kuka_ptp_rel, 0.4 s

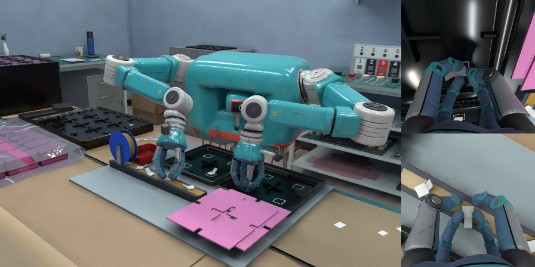R joints 98 33 -85 97 62 -67 -151, 545 0 798, 51 17 -84, -34 -86 -38, 23, tips 0 -18 123, 17 0 124, 0 18 123, -18 0 123. L joints 74 56 -60 117 78 -91 -70, 446 189 776, 13 -2 -99, 81 58 10, 8, tips 0 4 122, 18 0 124, 0 -17 124, -9 0 123. Torso joints 275. Base. Camera 1293 534 1219, -82 -48 -31, -51 86 2

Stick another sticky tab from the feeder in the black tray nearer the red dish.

R: PTP_REL {A1 0.76, A2 0.44, A3 0.52, A4 0.42, A5 0.86, A6 -0.57, A7 -0.23}
R: GRIP(12.1)
R: SET_thumb({thumb_x 0.0, thumb_y 5.7, thumb_z 0.1})
R: SET_index({index_x -6.2, index_y 0.0, index_z -1.0})
R: SET_middle({middle_x 0.0, middle_y 1.8, middle_z -0.2})
R: SET_ring({ring_x -1.8, ring_y 0.0, ring_z -0.3})
L: PTP_REL {A1 0.43, A2 0.35, A3 0.42, A4 0.50, A5 0.64, A6 -0.45, A7 0.26}
L: GRIP(29.2)
L: SET_thumb({thumb_x 0.0, thumb_y 20.1, thumb_z 1.3})
L: SET_index({index_x 12.4, index_y 0.0, index_z 2.9})
L: SET_middle({middle_x 0.0, middle_y -13.1, middle_z 2.9})
L: SET_ring({ring_x -17.7, ring_y 0.0, ring_z 2.7})
